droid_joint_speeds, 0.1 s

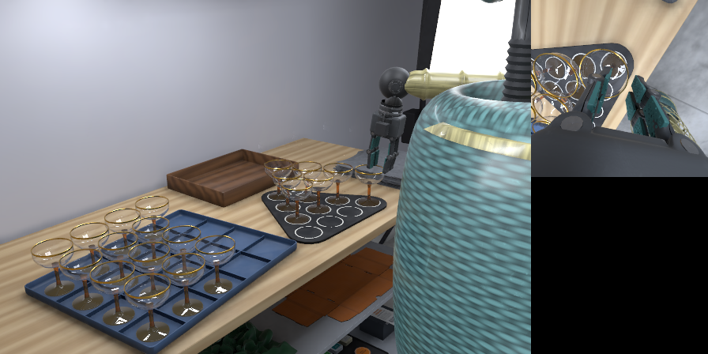R joints 150 86 34 121 -88 -85 -66, 577 -505 138, 13 2 -99, -98 -15 -14, 36. Torso joints 565. Camera -215 770 631, 66 -67 -34, -72 -69 -3

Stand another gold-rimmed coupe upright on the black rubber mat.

[-0.27, -0.50, 0.23, 0.00, 0.27, 0.25, 0.30, 0.68, -0.001]
